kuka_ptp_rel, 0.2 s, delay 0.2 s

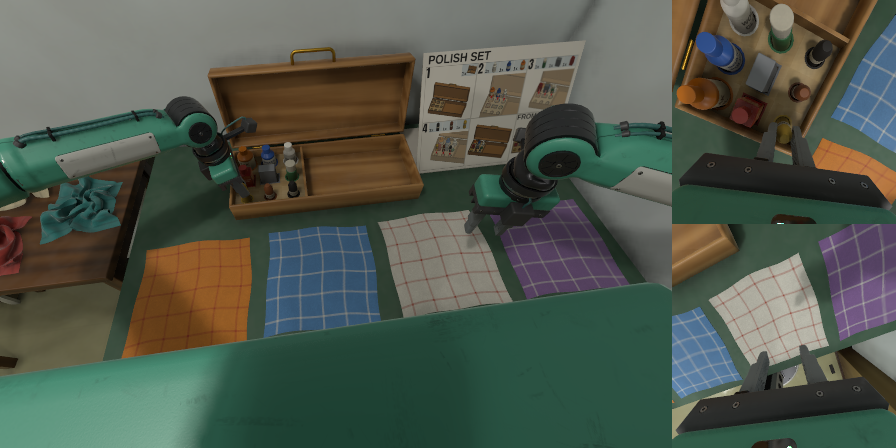R joints 58 78 -63 141 82 -92 73, 361 -326 953, 1 0 -100, -22 -98 0, 45. L joints 80 40 -95 98 83 -70 -16, 598 156 862, 4 -17 -99, -96 -27 0, 21. Torso joints 637. Base. Head -8 58. Camera 123 -10 1414, 52 -7 -85, -14 -99 0

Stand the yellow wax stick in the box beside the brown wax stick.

L: PTP_REL {A1 -0.44, A2 -0.04, A3 -0.12, A4 -0.29, A5 -0.32, A6 0.38, A7 -0.19}
L: GRIP(0.0)
